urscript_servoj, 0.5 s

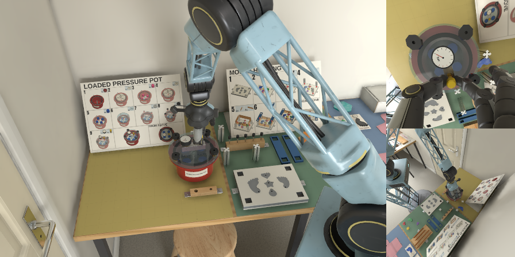R joints -6 39 -36 112 33 34 20, 637 -248 160, 5 -9 -100, 36 -93 10, 6, tips 0 -16 174, 30 95 176, 0 14 177, -30 95 176. Torso joints 559. Camera 137 536 974, 43 -64 -64, -85 -53 -4
servoj([-0.1062, 0.6772, -0.6197, 1.9589, 0.5705, 0.5994, 0.3424])
rq_move(244)
set_thumb([0.000, -0.016, 0.174])
set_index([0.030, 0.095, 0.176])
set_middle([0.000, 0.014, 0.177])
set_ring([-0.030, 0.095, 0.176])
set_torso([0.559])

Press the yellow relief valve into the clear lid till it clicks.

servoj([-0.1072, 0.6765, -0.6209, 1.9583, 0.5691, 0.6009, 0.3439])
rq_move(226)
set_thumb([0.000, -0.024, 0.174])
set_index([0.030, 0.097, 0.175])
set_middle([0.000, 0.020, 0.177])
set_ring([-0.030, 0.097, 0.175])
